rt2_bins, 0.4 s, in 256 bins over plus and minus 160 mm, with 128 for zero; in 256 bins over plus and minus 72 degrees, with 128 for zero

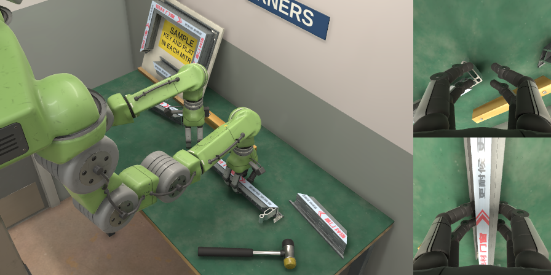R 581 -120 23, 1 0 -100, -100 0 -1, 14, tips 18 -14 146, 18 16 146, -18 16 146, -18 -14 146. L 567 93 63, 0 0 -100, 60 80 0, 31, tips 19 23 146, 18 -24 147, -18 -24 147, -18 24 146. Base. Camera -118 -808 1119, 47 57 -68, 77 -63 0

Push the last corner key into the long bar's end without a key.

0 128 128 128 128 128 128 255 128 128 128 128 128 128 128 128 128 128 128 128 148 140 127 128 128 60 193 128 128 128 128 128 128 128 128 128 128 128 128 128 128 128
